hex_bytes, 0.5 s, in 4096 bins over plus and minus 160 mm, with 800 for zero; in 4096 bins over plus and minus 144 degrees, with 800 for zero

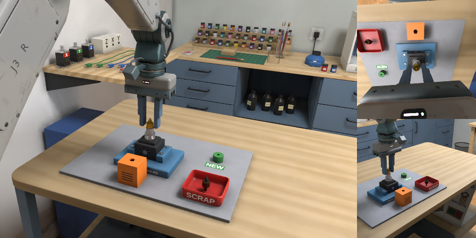R -56 317 690, -1 100 0, -95 -1 31, 26. Camera 1239, 2 41 91, 100 -4 0

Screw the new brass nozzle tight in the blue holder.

8098057FD80180249BC2B
